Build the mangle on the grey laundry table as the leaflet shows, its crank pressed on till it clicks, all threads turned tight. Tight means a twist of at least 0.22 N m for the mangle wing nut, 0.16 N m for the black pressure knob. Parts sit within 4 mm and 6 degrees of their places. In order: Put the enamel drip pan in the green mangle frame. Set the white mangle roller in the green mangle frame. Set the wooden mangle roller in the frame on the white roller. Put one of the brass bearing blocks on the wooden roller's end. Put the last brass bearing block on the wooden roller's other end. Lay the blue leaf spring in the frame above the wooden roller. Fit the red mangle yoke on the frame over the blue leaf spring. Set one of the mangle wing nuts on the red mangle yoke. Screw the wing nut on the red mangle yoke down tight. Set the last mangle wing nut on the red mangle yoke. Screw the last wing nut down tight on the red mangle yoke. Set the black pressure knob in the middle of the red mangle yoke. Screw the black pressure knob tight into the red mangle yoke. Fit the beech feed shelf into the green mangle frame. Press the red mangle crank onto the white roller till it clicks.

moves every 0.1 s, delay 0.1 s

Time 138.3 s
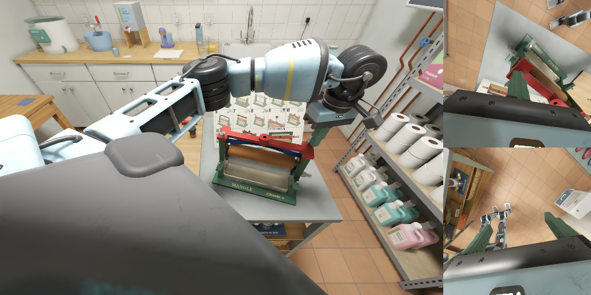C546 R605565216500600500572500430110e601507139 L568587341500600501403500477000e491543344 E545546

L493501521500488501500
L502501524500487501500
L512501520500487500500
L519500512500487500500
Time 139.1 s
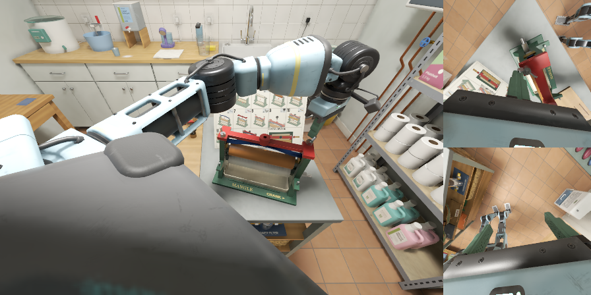C546 R605565216500600500572500430110e601507139 L572587350499600500419499441000e497542340 E545546

L497500477500487499500
L487500482500487500500e486499509
L481500488499488500500
L477500498499488500500
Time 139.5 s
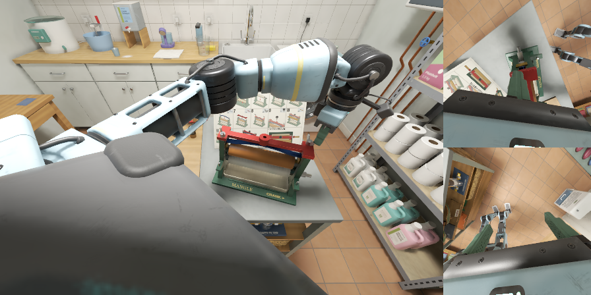C546 R605565216500600500572500430110e601507139 L572587342500600501432500427000e495542341 E545546

L479500509499487501500
L485500517500487501500
L494500522500487500500
L504500523500487500500
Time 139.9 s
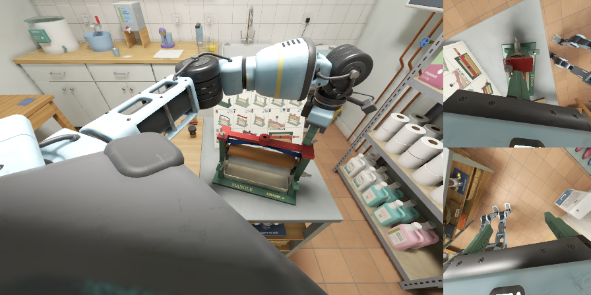C546 R605565216500600500572500430110e601507139 L564587344500600500447500415000e487543346 E545546

L514501518500487501500
L521501511500487500500
L523500499501487500500
L520499490501487500500
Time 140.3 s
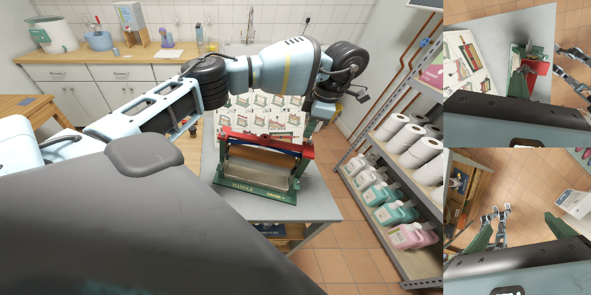C546 R605565216500600500572500430110e601507139 L569587351499600499465499406000e493542343 E545546

L514500481500488499500
L505500477500488499500
L494500479500488500500
L485500482500487500500
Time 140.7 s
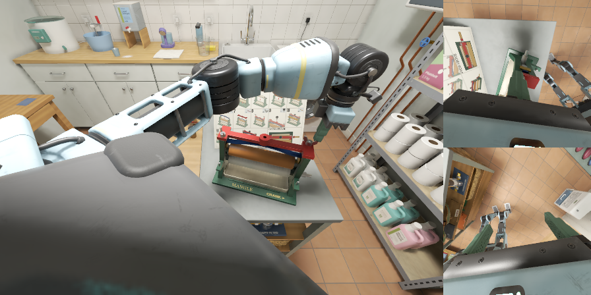C546 R605565216500600500572500430110e601507139 L574587345500600500483500401000e498542340 E545546

L479500491500487500500
L478499500499488500500
L487494502499493501500
L498489500500498501526
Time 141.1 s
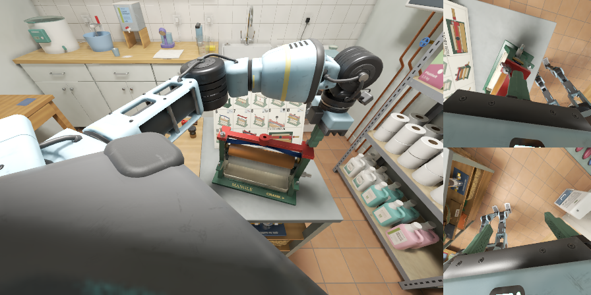C546 R605565216500600500572500430110e601507139 L567587341500600500502500400000e490543344 E545546

L505491503500500500500
L506496509
L506499512
L505499512
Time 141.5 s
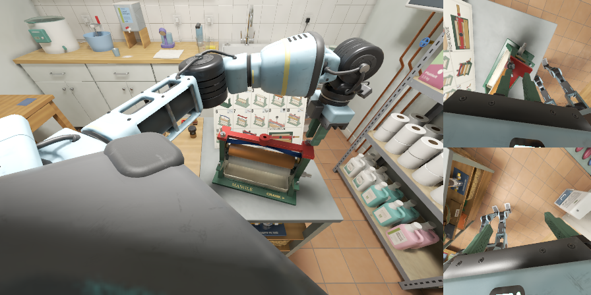C546 R605565216500600500572500430110e601507139 L567584343500600500504500400026e491541344 E545546

L503499507
hold
hold
L500501500
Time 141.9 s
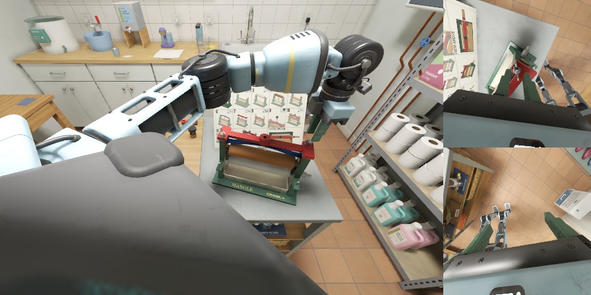C546 R605565216500600500572500430110e601507139 L569583346500600500504500400026e493541343 E545546

hold
hold
L501505500
L501510500
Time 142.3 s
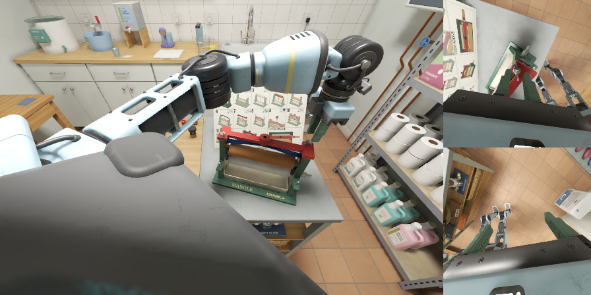C546 R605565216500600500572500430110e601507139 L569584346500600500504500400026e493541343 E545546

L500511501
L500508501500503500500
L500504500500521500500
L500501500500541500500
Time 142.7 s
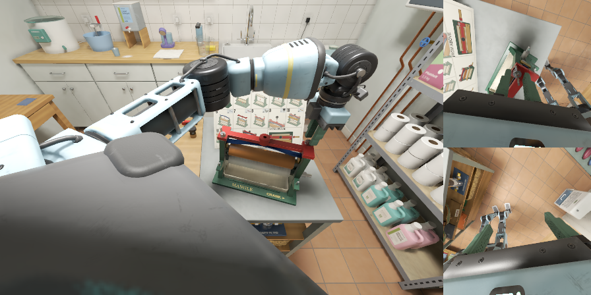C546 R605565216500600500572500430110e601507139 L569588346500600500498500400026e493543343 E545546

L500500500500550500500
L500500500500552500500
L500500500500552499500
L500500500500552499500
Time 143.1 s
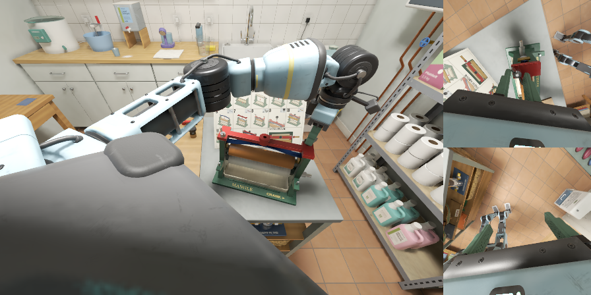C546 R605565216500600500572500430110e601507139 L569588346499600500431500428026e493543343 E545546

L500500501500551500500
L500500501500549500500
L500500501500539500500
L500500501500526500500
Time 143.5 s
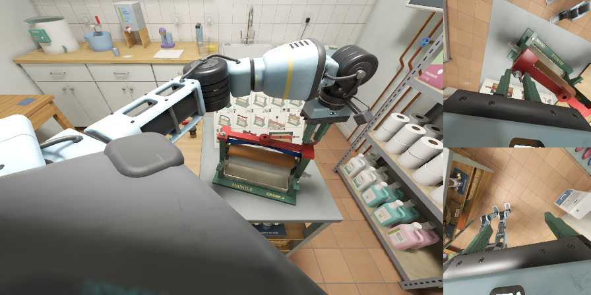C546 R605565216500600500572500430110e601507139 L569588346500600501400500493026e493543343 E545546

L500500501500521500500
L500500500500520500500
L501500501500519500500
L501500501500519500500
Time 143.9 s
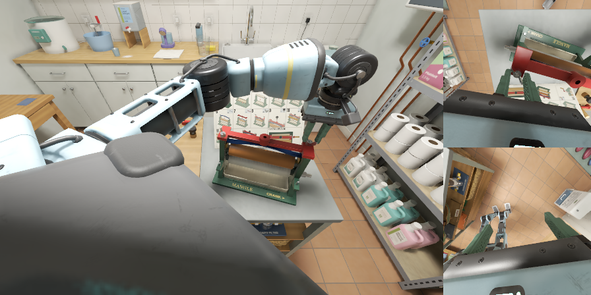C546 R605565216500600500572500430110e601507139 L569588346500600501403499525027e492543343 E545546

L501500501500520500500
L501500501500519500500
L501500501500512500500
hold
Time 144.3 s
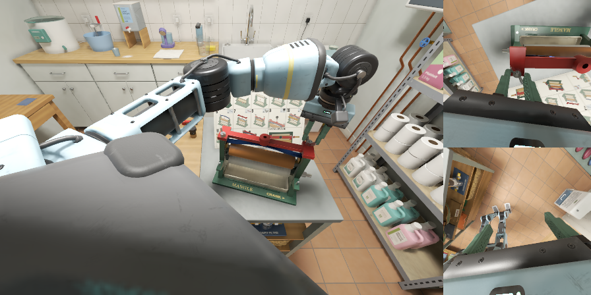C546 R605565216500600500572500430110e601507139 L569588346499600501413499550027e493543343 E545546

L500500500500498500500
hold
hold
hold
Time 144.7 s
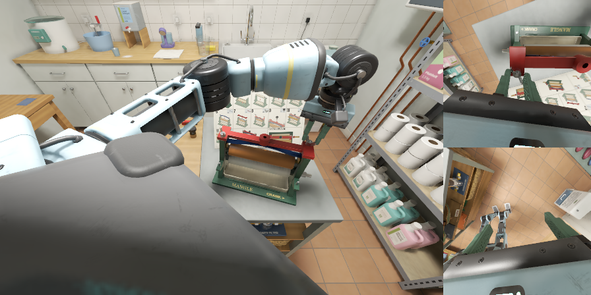C546 R605565216500600500572500430110e601507139 L569588346499600501413499549027e493543343 E545546

hold
L500500500500500500506
hold
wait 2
L500495500
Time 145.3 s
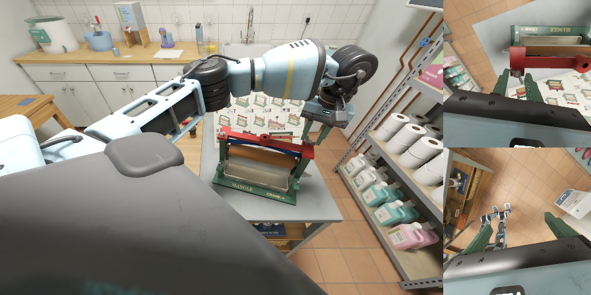C546 R605565216500600500572500430110e601507139 L569588346499600501413499549033e493543343 E545546

L500486500
L494478504500499500523
L483477511500497500500
L471483518500494500500
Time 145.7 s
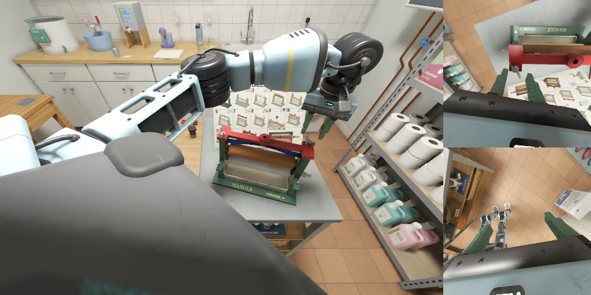C546 R605565216500600500572500430110e601507139 L567581348499600501412499548045e492540343 E545546

L462492524500492500500
L456499527500491500500
L455502527500492500500
L457504526500492500500
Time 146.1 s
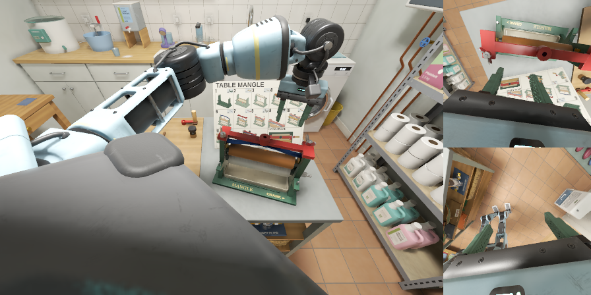C546 R605565216500600500572500430110e601507139 L550578358500600501407499537056e477539350 E545546

L457507527500493500500
L457511527500492500500
L458514526499490500500
L458517525499490501500
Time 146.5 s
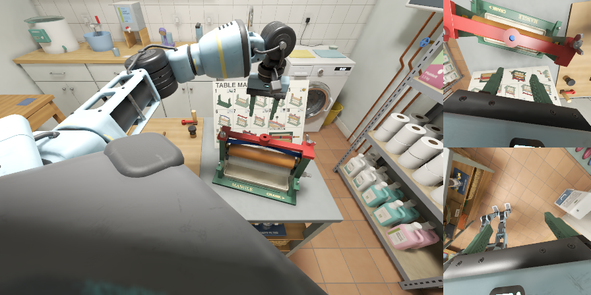C546 R605565216500600500572500430110e601507139 L531582369500600501403500525056e459542354 E545546

L459519525500491501500
L459520525500492500500
L460520525500492500500
L460520525500492500500
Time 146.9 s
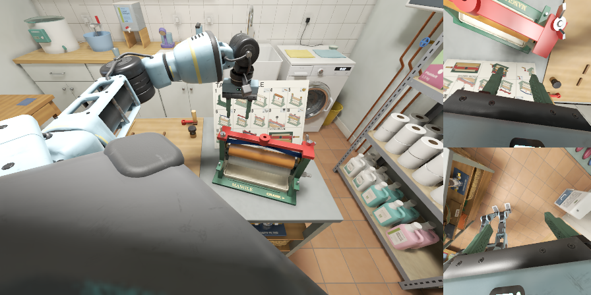C546 R605565216500600500572500430110e601507139 L513590380500600500401500512056e443546354 E545546

L459520525500491500500e471503495
L459520525501491500500
L459519525501492500500
L459520525500492500500
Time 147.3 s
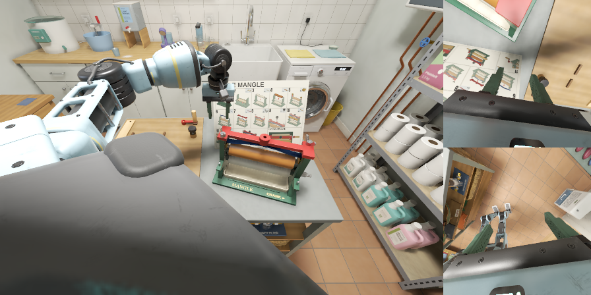C546 R605565216500600500572500430110e601507139 L495599391500600500400500499056e430548351 E545546

L460520525500492500500
L460520525500492500500
L461519524500492500500
L466517521500493500500
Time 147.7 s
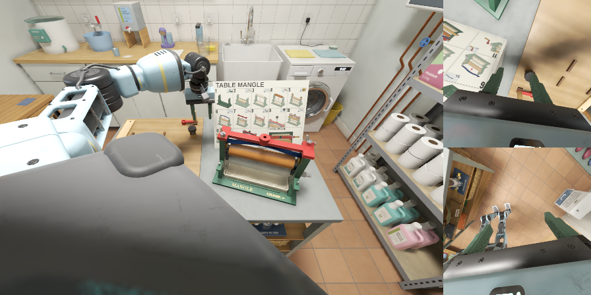C546 R605565216500600500572500430110e601507139 L477608402500600500401500486056e422550349 E545546

L472514517501494500500
L479510513501496500500
L484507509500497501500
L491504506
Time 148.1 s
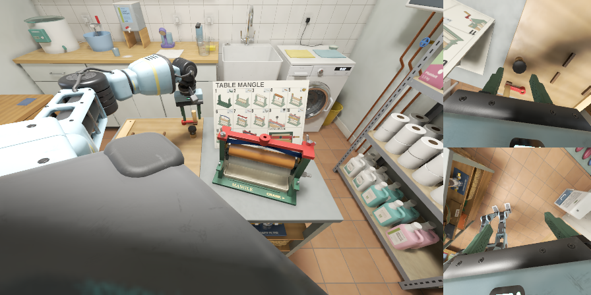C546 R605565216500600500572500430110e601507139 L465614409500600500402500479056e418552347 E545546

L497502502500499500500
L500500500
hold
hold
L500509500500498500500
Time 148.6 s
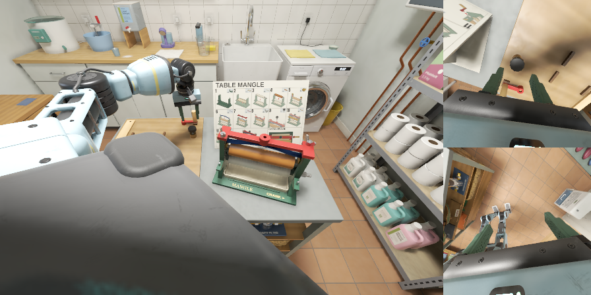C546 R605565216500600500572500430110e601507139 L464614409500600500403500477056e418552347 E545546

L500519500501496500500
L500526499501496501500
L500526499500497501500
L500522500
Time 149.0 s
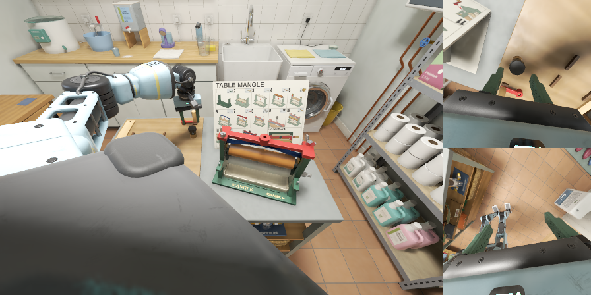C546 R605565216500600500572500430110e601507139 L464621409500600501404500473056e419554347 E545546

L501517500
L500513500
L500510500
L500505500
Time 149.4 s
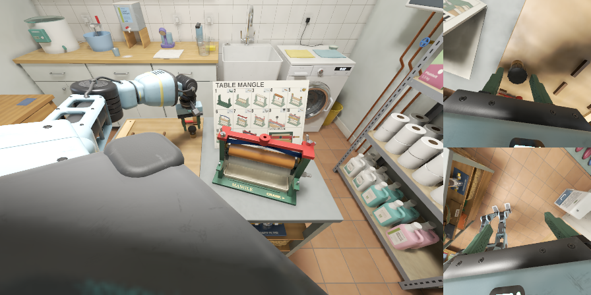C546 R605565216500600500572500430110e601507139 L464629409499600500404499472056e421557348 E545546

Le500496500
hold
L500500500500500500472
hold
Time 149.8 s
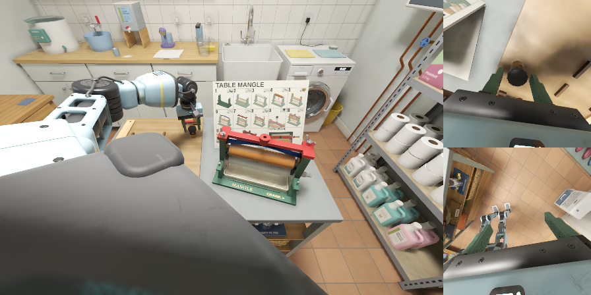C546 R605565216500600500572500430110e601507139 L464631409499600500404499472056e421556348 E545546

L500500500
hold
hold
hold
L500489500
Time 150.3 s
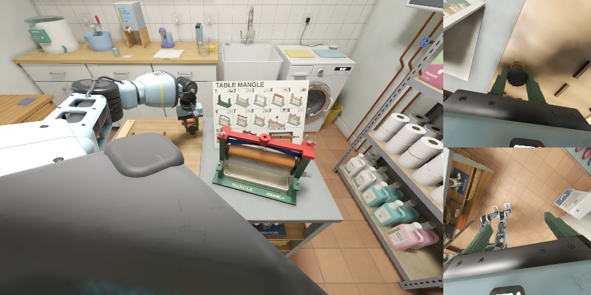C546 R605565216500600500572500430110e601507139 L464631409499600500404499472038e421556348 E545546

L501478500
L502466500
L503458497
L508455493
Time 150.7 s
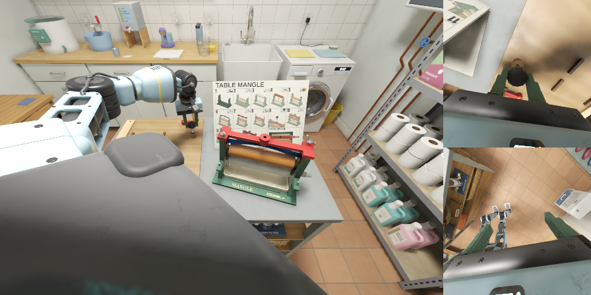C546 R605565216500600500572500430110e601507139 L464622409499600501404500472038e420554348 E545546

L514458489500497500500
L515469488500486500500
L514479488500474500500
L516483486500469500500
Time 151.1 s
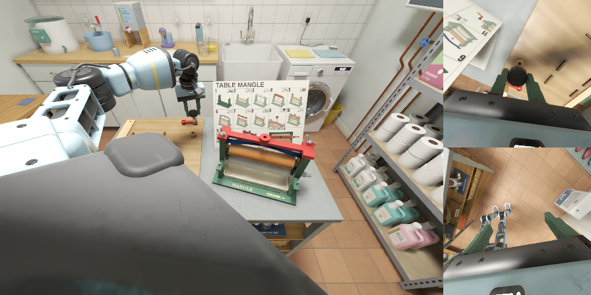C546 R605565216500600500572500430110e601507139 L469605405499600501407500463038e418549347 E545546

L521482483500467500500
L525482480499466500500
L527481478499466500500
L527480478500466500500e510492504
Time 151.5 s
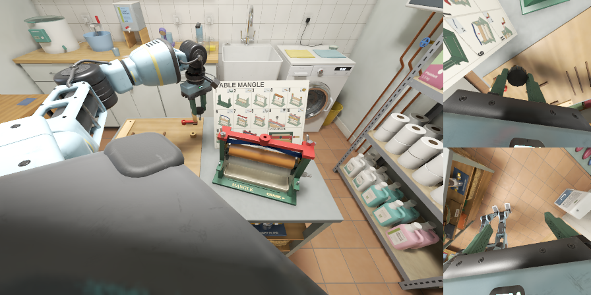C546 R605565216500600500572500430110e601507139 L478597398499600500435500424038e420548348 E545546

L527480478500466500500
L526480478500467500500
L526481477500467500500
L527480477500466500500
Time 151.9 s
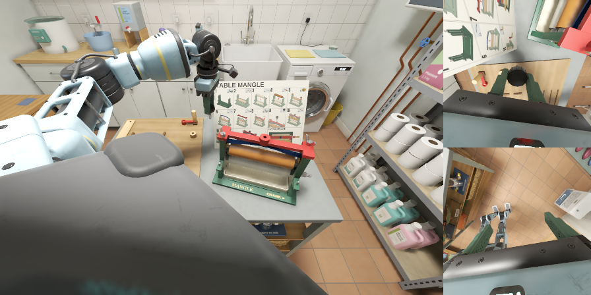C546 R605565216500600500572500430110e601507139 L490588389499600500480500402038e424545350 E545546

L527481478499466500500
L527481478499466500500
L526481478500466501500
L524483479500466501500
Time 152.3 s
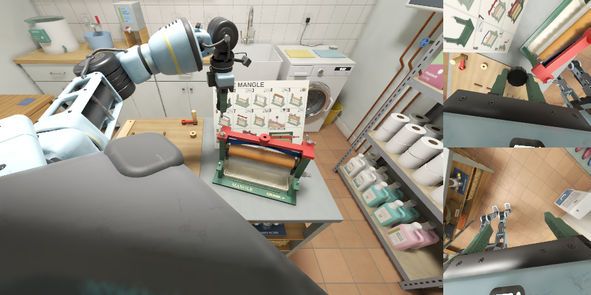C546 R605565216500600500572500430110e601507139 L502580379499600499531500405038e432543352 E545546

L523486481500467500500e516491502
L525488480500466500500
L527489477500466500500
L529492476500466500500
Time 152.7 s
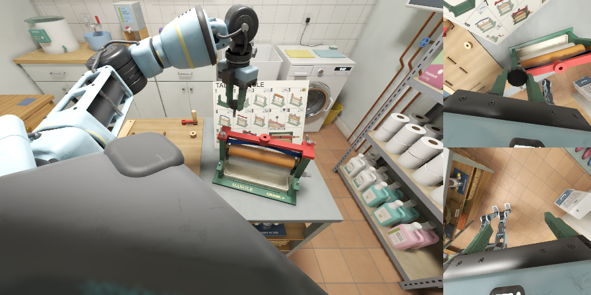C546 R605565216500600500572500430110e601507139 L512573370499600499573500432038e440540353 E545546

L530495475500466500500e523486500
L529498476500467500500e522485499
L526499478500467500500
L522500482500470500500
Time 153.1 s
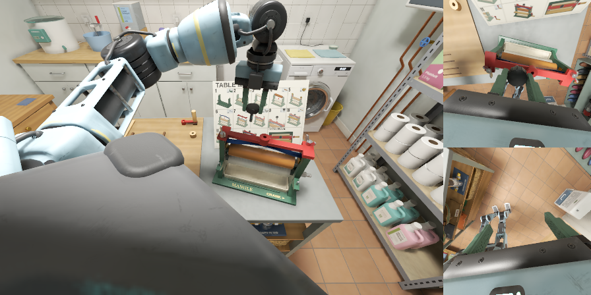C546 R605565216500600500572500430110e601507139 L525571359500600500597500476038e450535353 E545546

L517502486500474500500
L513506489500481500500
L510510491499488500500
L506512495500494500500
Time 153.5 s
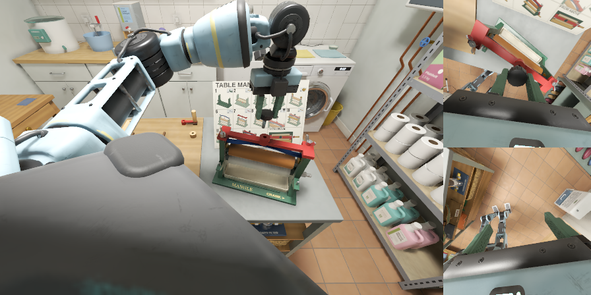C546 R605565216500600500572500430110e601507139 L533572352500600500599500514038e458534353 E545546

L503511498
L501507499500500500500
hold
hold
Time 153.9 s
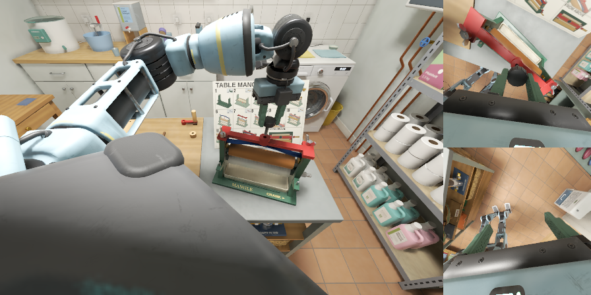C546 R605565216500600500572500430110e601507139 L535576351500600500598500520038e459536353 E545546

L500500500
hold
L500502500
L500504500501500501500
L500504500
L500503500
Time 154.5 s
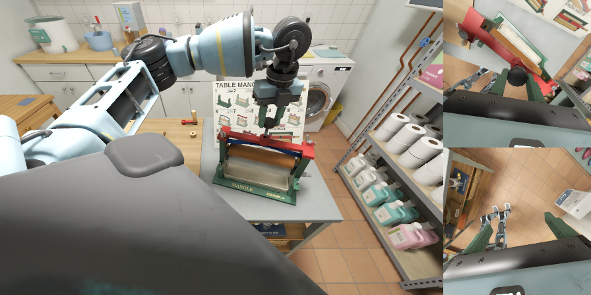C546 R605565216500600500572500430110e601507139 L535577351500600500598500520038e459536353 E545546

L500503500
L500504500
L500505500
L500506500
